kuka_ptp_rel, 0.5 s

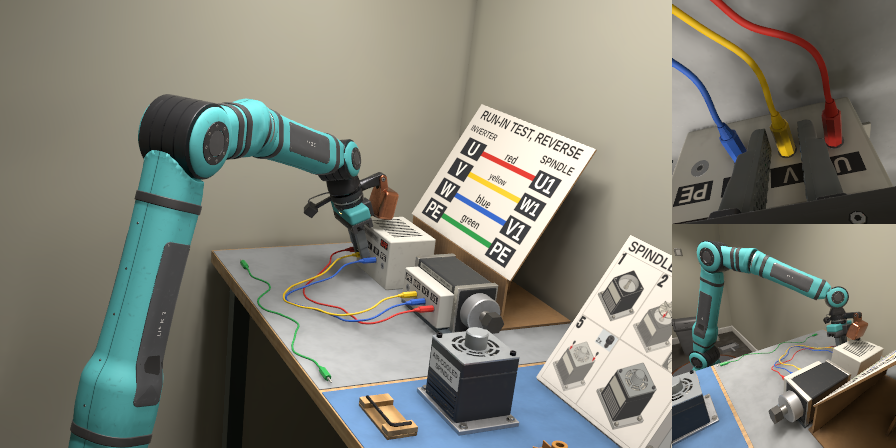R joints -35 14 95 -16 56 47, 735 410 856, 35 -3 -94, 9 100 0, 22. Camera -230 -1234 1538, 45 83 -31, 89 -45 8

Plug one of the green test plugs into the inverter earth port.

PTP_REL {A1 -2.18, A2 -3.14, A3 0.30, A4 0.84, A5 2.42, A6 -2.30}
